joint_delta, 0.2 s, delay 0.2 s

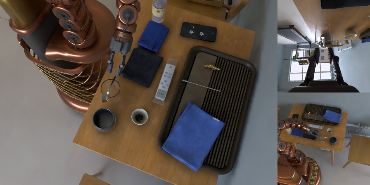R joints -7 -2 -19 35 -17 17 -76, 329 -192 139, 0 -77 -64, 100 0 1, 26. Torso joints 376. Camera 563 -518 999, -12 30 -94, 93 36 -1

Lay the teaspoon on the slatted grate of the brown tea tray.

R496500503500496500495500
